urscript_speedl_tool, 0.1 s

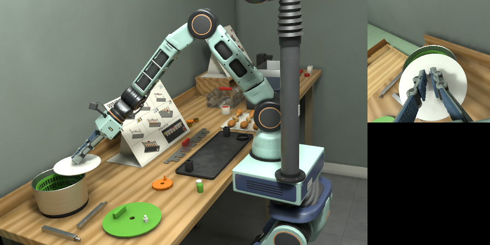R -418 542 1245, -75 61 -27, -34 0 94, 12. Base. Camera 714, -3 34 94, 100 9 0

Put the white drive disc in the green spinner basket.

speedl(in_tool([0.049, -0.003, 0.128, 0.00, 0.00, 0.00]), a=5)
rq_move(255)
set_base([0.000, 0.000, 0.00])
